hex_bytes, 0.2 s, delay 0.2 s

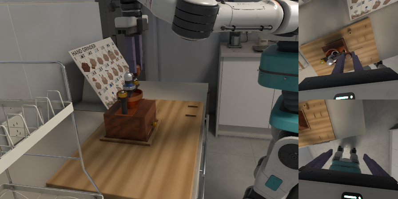R 302 67 1003, 0 100 0, 58 0 81, 128. L -56 198 770, 0 100 0, 46 1 89, 28. Base. Camera 415, -2 38 93, 100 5 0

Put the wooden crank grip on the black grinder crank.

800800800800800800000800800800800800800B07800800800
